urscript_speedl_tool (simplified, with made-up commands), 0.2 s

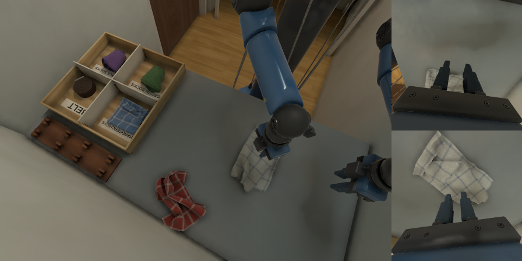R 190 618 178, 1 100 0, 30 0 -95, 20. L 376 573 72, -7 100 4, -50 0 -87, 31. Base. Camera 731, -4 93 37, 100 4 0

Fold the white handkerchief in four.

right: speedl(in_tool([-0.033, 0.036, -0.031, 0.00, 0.00, 0.63]), a=5)
right: rq_move(201)
left: speedl(in_tool([0.006, 0.025, -0.022, 0.00, 0.00, 0.00]), a=5)
left: rq_move(170)
set_base([0.000, 0.000, 0.00])
